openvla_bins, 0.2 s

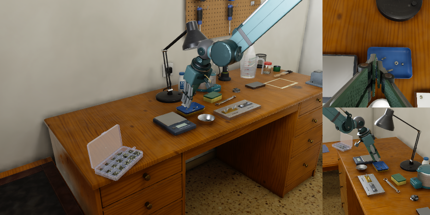R 130 -32 1376, -21 71 67, 82 -25 52, 1. Camera 1345, -3 -92 -39

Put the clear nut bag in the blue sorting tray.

128 128 129 128 128 128 1
